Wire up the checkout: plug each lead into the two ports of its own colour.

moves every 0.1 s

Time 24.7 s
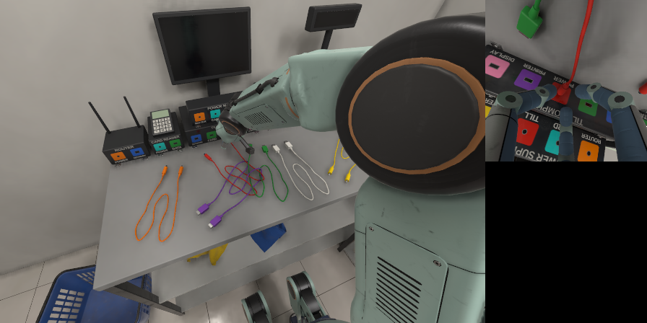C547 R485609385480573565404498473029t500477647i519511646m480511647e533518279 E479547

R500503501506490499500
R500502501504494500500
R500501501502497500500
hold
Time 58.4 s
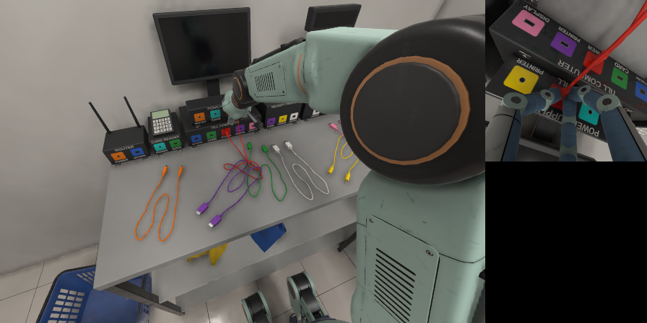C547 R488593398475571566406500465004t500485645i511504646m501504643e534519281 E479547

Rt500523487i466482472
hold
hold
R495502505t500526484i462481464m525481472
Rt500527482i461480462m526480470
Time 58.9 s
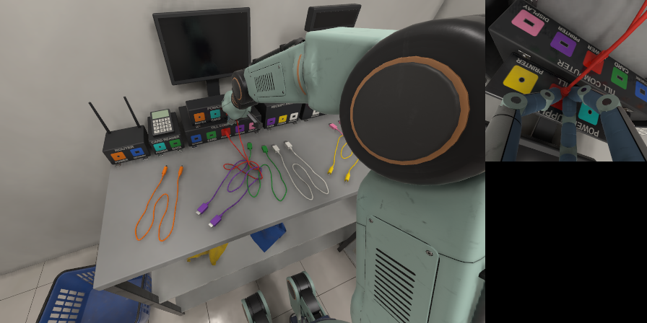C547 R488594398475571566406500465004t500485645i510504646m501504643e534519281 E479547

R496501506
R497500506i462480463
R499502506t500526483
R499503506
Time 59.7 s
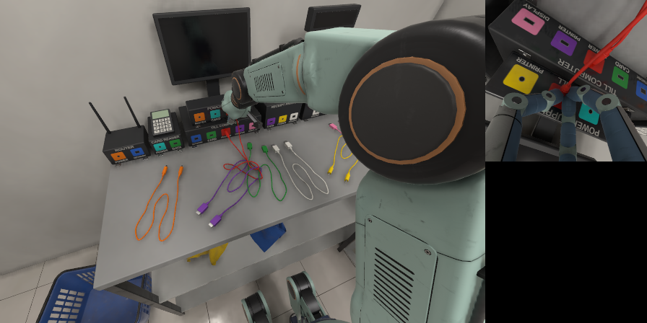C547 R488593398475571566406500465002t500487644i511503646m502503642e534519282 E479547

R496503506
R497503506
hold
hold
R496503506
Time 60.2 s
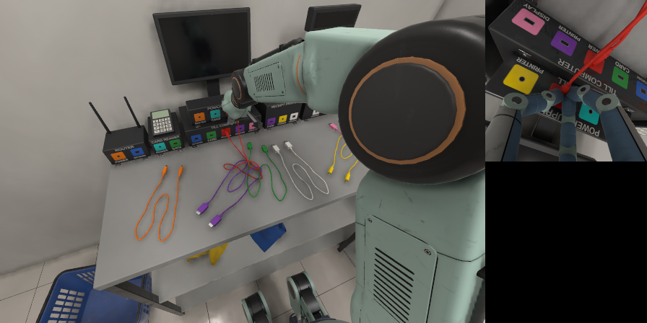C547 R488593398476571566406500465002t500487644i511503646m502503642e534519282 E479547

R495502506
R495501507
R497501507
R498502507m525482471
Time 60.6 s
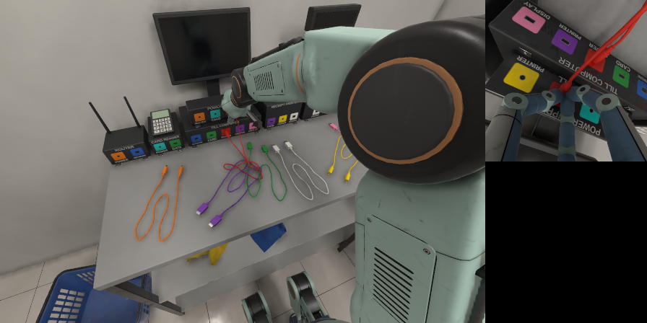C547 R488593398475571566406500465001t500487644i510502646m501501642e534519282 E479547

R499504507i462482464
R498505507
R496506506
R495505506m525483472
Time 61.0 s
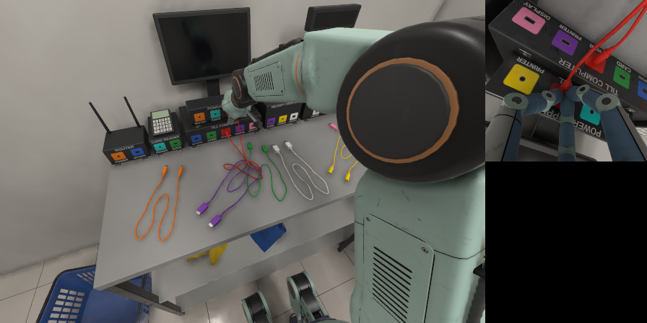C547 R488593399475571566406500465001t500487644i511502646m502501641e534519282 E479547

R494503505
R495502505
R497502506m525485473
Rm525488474
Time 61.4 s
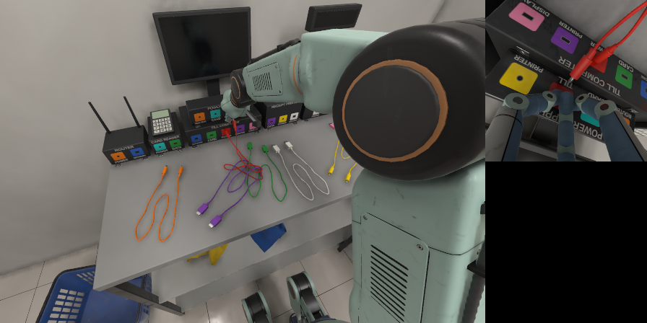C547 R487594399475571566406500465002t500489643i499507643m507496636e534520283 E479547

Ri474477469m518490480
Rt500490508i522504515m475516528
R500500500t500489510m472518532
Rt500491508
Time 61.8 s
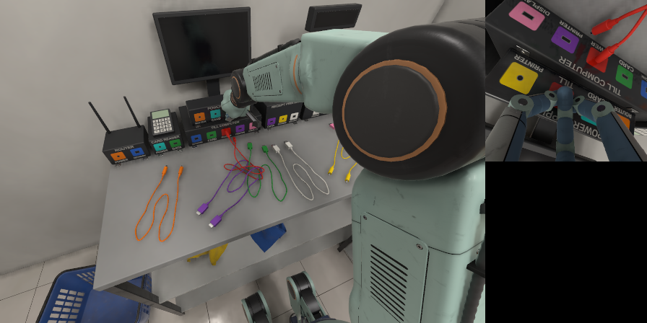C547 R487594400475570567406500465004t500490646i500506644m512493636e534520283 E479547

Rt500502502m482512514
Rt500508497i497494497m492505506
Rt500507497i495493497m491504506
R499501501t500507497i494492497
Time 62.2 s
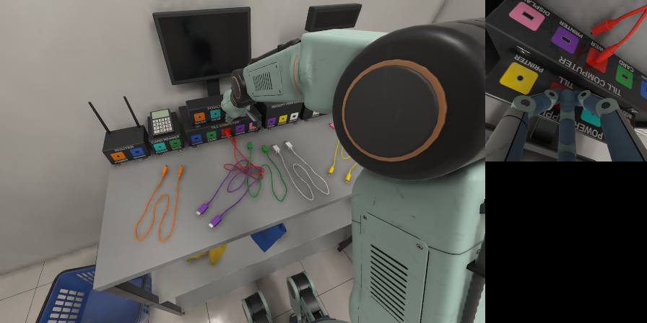C547 R487594400475570566406500465004t500490647i505508647m509496639e534520283 E479547

Ri495492497
R499501501
hold
Rt500508496i493490495m493502504
Rt500514493i486486490m500498500
Rt500527482i471477472m514490485
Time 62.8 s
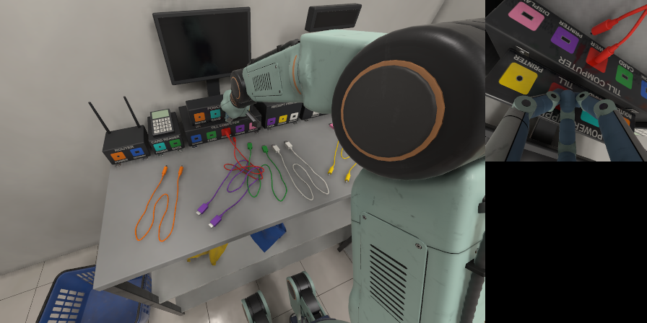C547 R487594400475570566406500465002t500492647i502507646m511496637e533520283 E479547

Rt500524485i474481477m511492489
Rt500511492i489489488m497500500
Rt500492500i510500501m474513515
Rt500482503i524507507m464519518
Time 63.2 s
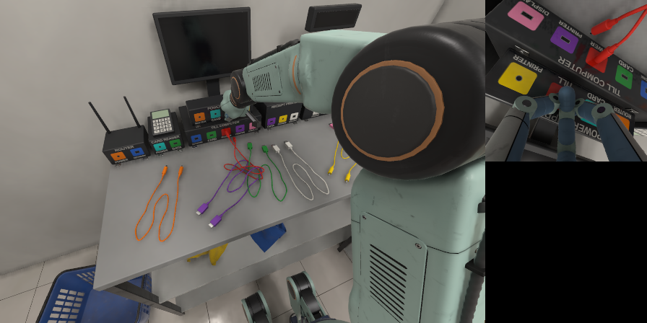C547 R487594400475570566406500465004t500493644i496507641m513493632e533520283 E479547

Rt500483503i524508508m465519518
Rm474514512
Ri508498501m484509506
Rt500499500m483508505
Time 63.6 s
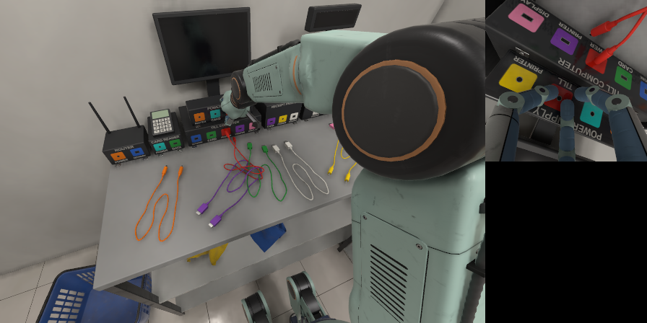C547 R487594399475570566406500465015t500480647i516512647m495505642e533520283 E479547

Rm482508506
Rm479509506
Rm478509507
Rm476510507
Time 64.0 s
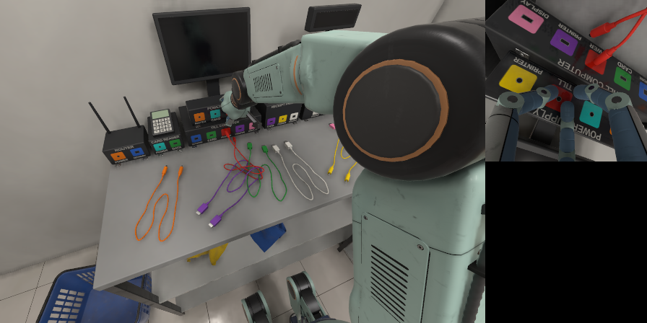C547 R487595399475570566407500465018t500480646i517510647m492507643e533520283 E479547

R498498502m475510507
R499495499m474510507
R501490495m474510506
R504481487m476508505
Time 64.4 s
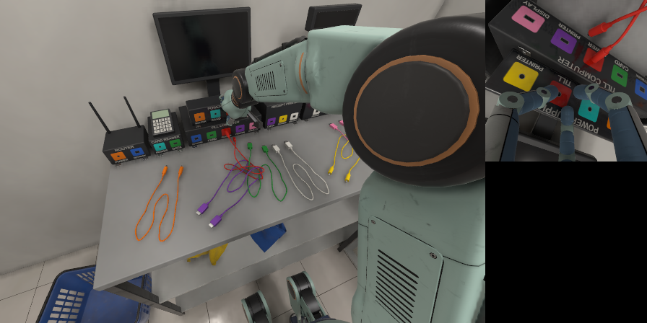C547 R488592396475570567407500464027t500480646i517510647m479513647e535519280 E479547

R507475481m479506504
R508474479m488503502
R507479482m510496498
R505485487m517493497
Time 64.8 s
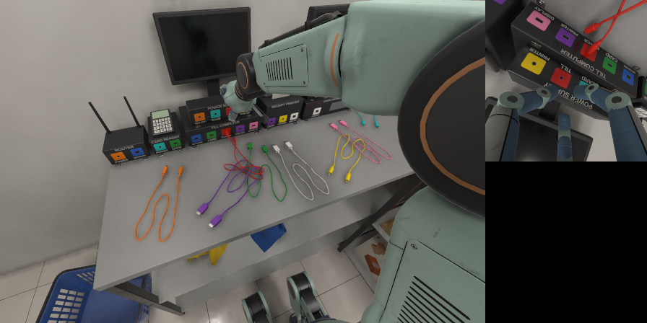C547 R491582388475570567406500465034t500480646i517510647m469515650e538514271 E479547

R503492492m517493497
Rm510496498
hold
hold
hold
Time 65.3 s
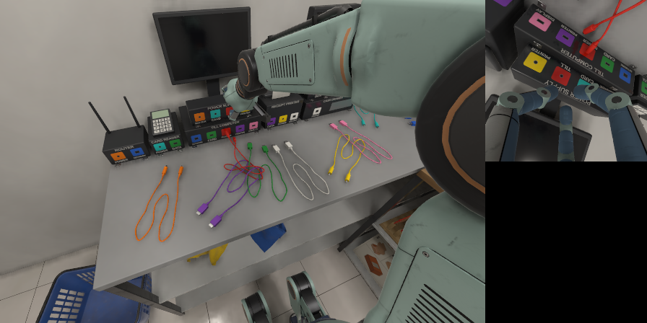C547 R492580387475570566406500465024t500480646i517510647m482510647e539513268 E479547

R501501498497502499500
R502504496492505498500
R502507494486509498500
R503509491480513497500
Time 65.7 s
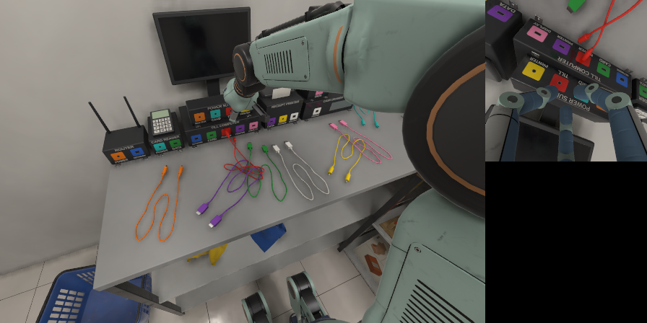C547 R492582385481578559404498472024t500480646i517510647m482510647e538514271 E479547

R504511489476516498500
R505512489474518499500
R506512489473518501500
R506512489474517503500
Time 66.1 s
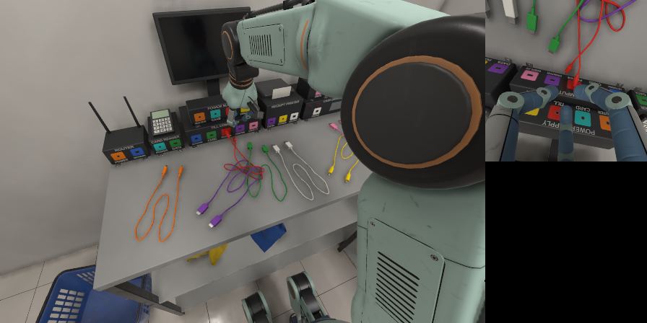C547 R495588379493595530400493499024t500480646i517510647m482510647e534519282 E479547

R505511490478515504500
R504509492483512504500
R503507495488508503500
R502505497492504502500
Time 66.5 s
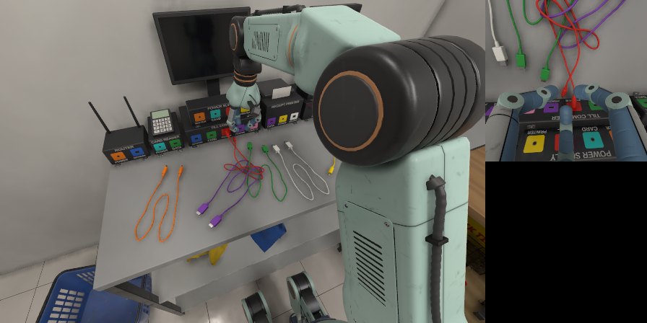C547 R497592375491599505402490519024t500480646i517510647m482510647e532525290 E479547

R501502498496502501500
hold
hold
hold
Rt500509500i504503500m496502499
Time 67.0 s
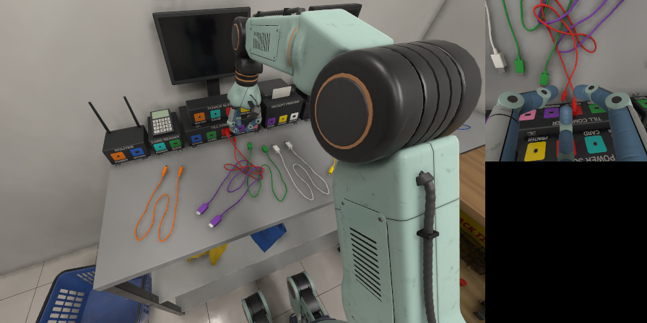C547 R497592374490599502403490521024t500480646i517510647m482510647e532526292 E479547

Rt500530487m496502500
Rt500537475m497502500
Rt500536465
Rt500523470
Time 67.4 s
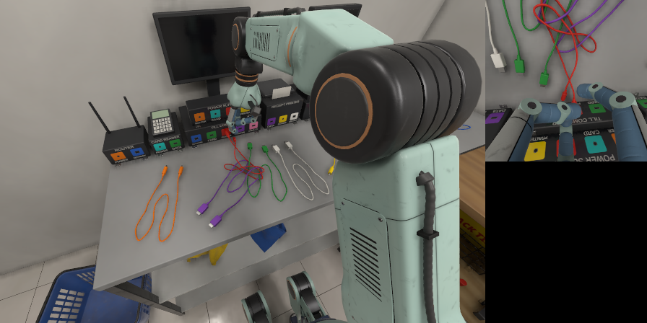C547 R497592374490599502403490521028t500517624i521512647m479512647e532526292 E479547

Rt500512481
Rt500503489
Rt500500495
Rt500500497
Rt500500498
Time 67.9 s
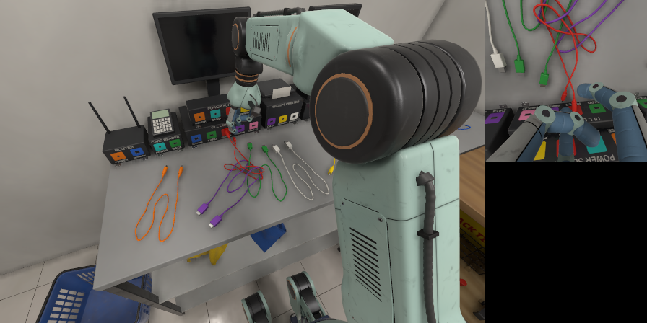C547 R497592374490599502403490521035t500528602i521513647m479512647e532526292 E479547

hold
hold
R499507498500498501500
R499515495501495502500t500500501
R499526491501490503500
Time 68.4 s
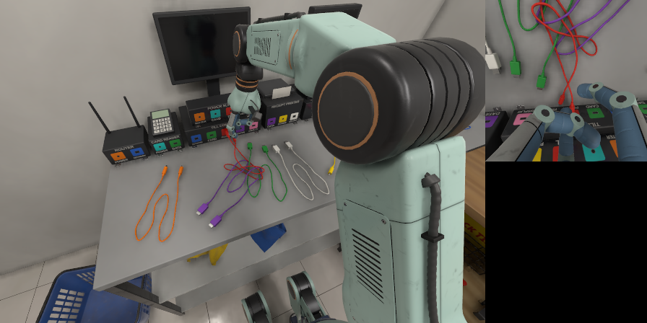C547 R497597373488599502402488516035t500528602i521513647m479512647e532525291 E479547

R499536488501486504500t500500501
R499538490500485504500
R499533493500488503500
R499524497500493502500
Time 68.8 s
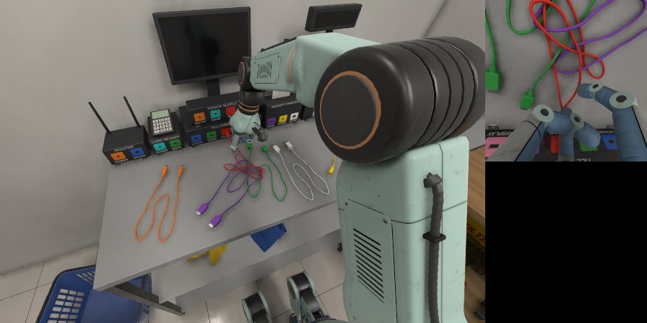C547 R496612369483599500402483496036t500528602i521513647m479512647e533525291 E479547

R500515499
R500507500
hold
hold
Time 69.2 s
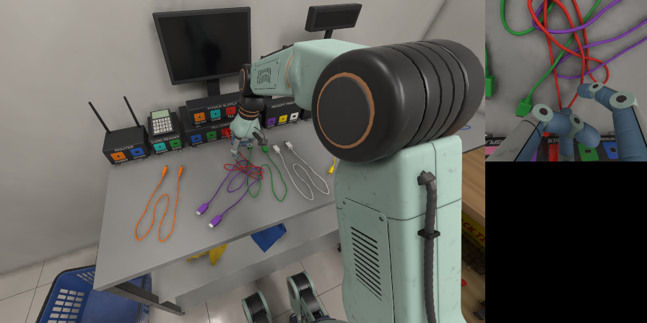C547 R496615369483598499402483496036t500529602i521513647m479512647e532526292 E479547

hold
Ri487492500m512493500
hold
hold
hold
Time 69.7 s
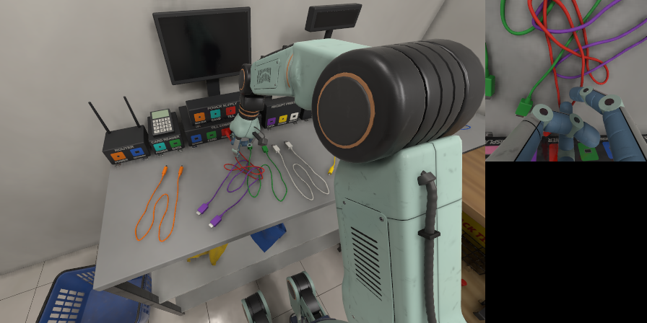C547 R496615369483598499402483496019t500528602i510506647m489506647e532526292 E479547

hold
hold
hold
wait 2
R500501500
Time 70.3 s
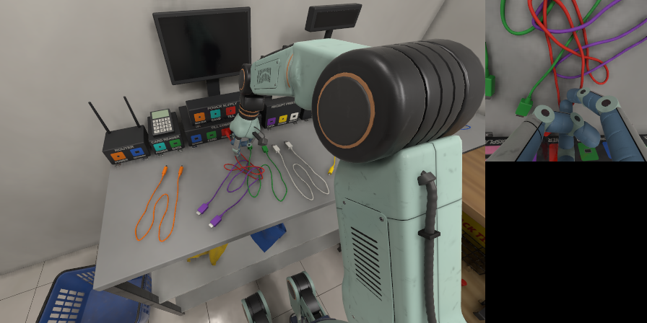C547 R496615369483598499402483496016t500528602i508505647m491505647e532526292 E479547

R500502500
R500504500
R500505500
R500505500
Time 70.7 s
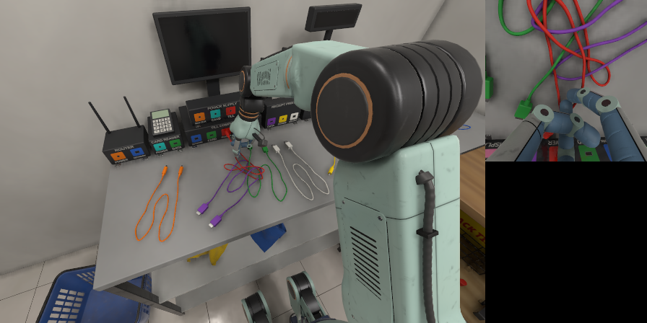C547 R496616369483598499402483496016t500529602i508505647m491505647e532526292 E479547

R500505500
R500505500
R500505500
R500505500
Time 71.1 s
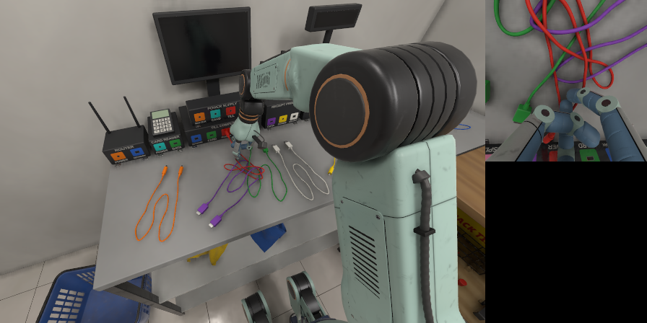C547 R496618369483598500402483496016t500528602i508505647m491505647e532526293 E479547

R500504499
R500504499
R500504500
R500500500m501500500
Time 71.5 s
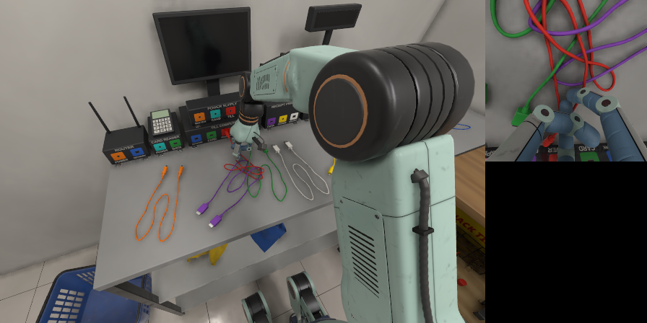C547 R496619369482598500402482496016t500528602i508505647m491505647e532526293 E479547

Ri501501500
Rm502499500
Rm501500500
hold
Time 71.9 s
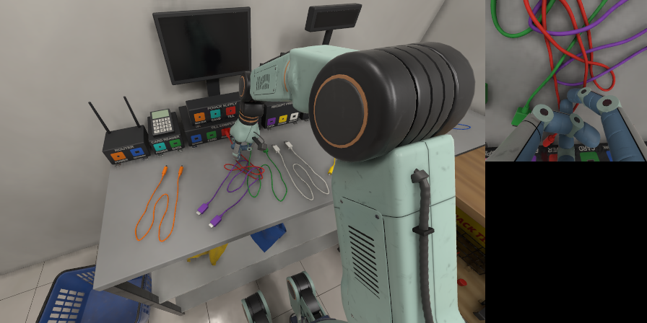C547 R496619369483598500402483496016t500528602i509505646m492505647e532526293 E479547

Rm499500500
Ri500499500
Rm498500500
Rm499500500
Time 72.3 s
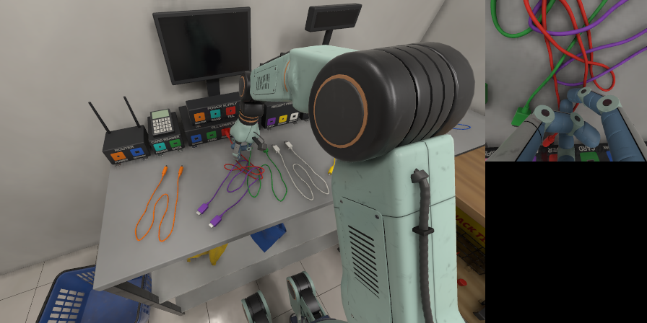C547 R496619369483598499402483496016t500528602i509505646m492505647e532526293 E479547

hold
hold
R497499500
R493499499
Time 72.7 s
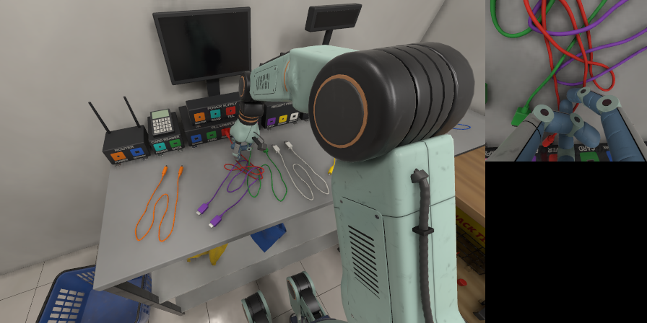C547 R495619369483598499402483496016t500529602i509505646m491505646e532526293 E479547

R487500496
R482501495
R478500494
R475500493
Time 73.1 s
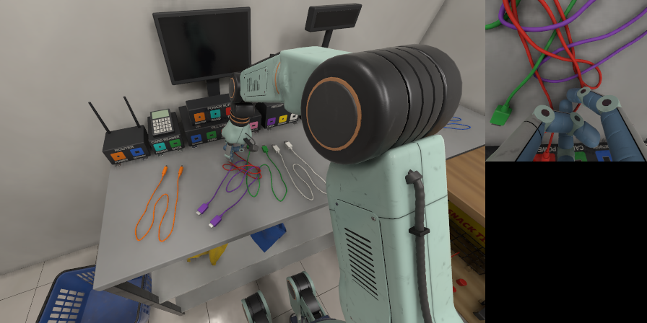C547 R488619367483599499402483496016t500528602i509504646m491505646e530527293 E479547

R475500493
R475500494
R475500494
R476500493
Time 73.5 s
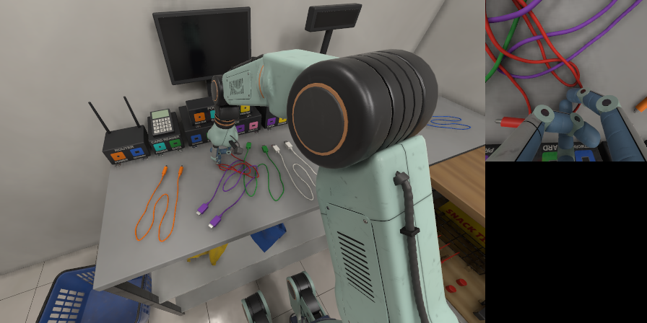C547 R477619364483599499402483496016t500529602i509504646m491504646e526528293 E479547

R480500494
R484500496i500501500
R489500497
R494500498
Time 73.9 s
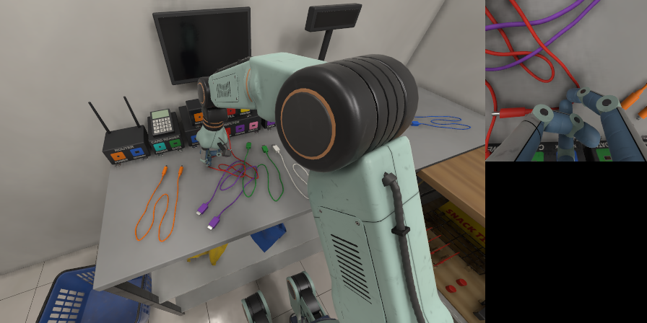C547 R470619362483599499402483496016t500528602i509505646m491505646e523529293 E479547

R500499500
R505497502
R509491503
R510484503
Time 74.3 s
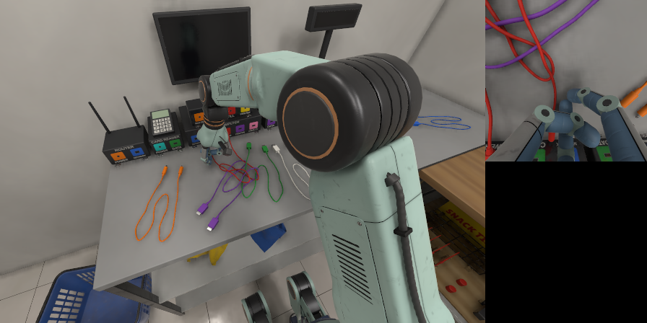C547 R471617363482598499402482496016t500528602i509505646m491505646e524528292 E479547

R508480502
R505479501
R502483501
R501490500
